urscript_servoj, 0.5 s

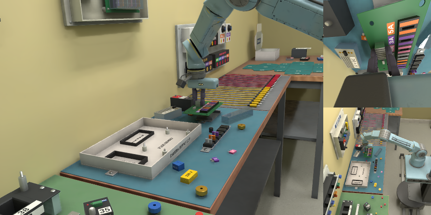R joints -9 58 -41 85 27 62 28, 634 -144 57, 0 0 -100, -100 0 0, 17. Torso joints 521. Base. Camera 230 855 342, 47 -84 -27, -88 -47 -6
servoj([-0.1618, 1.0112, -0.7149, 1.4903, 0.4741, 1.0889, 0.4870])
rq_move(195)
set_torso([0.521])
set_base([0.000, 0.000, 0.0000])

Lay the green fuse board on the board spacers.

servoj([-0.3913, 1.0056, -0.7556, 1.5150, 0.4967, 1.1095, 0.6568])
rq_move(255)
set_base([0.000, 0.000, -0.0001])
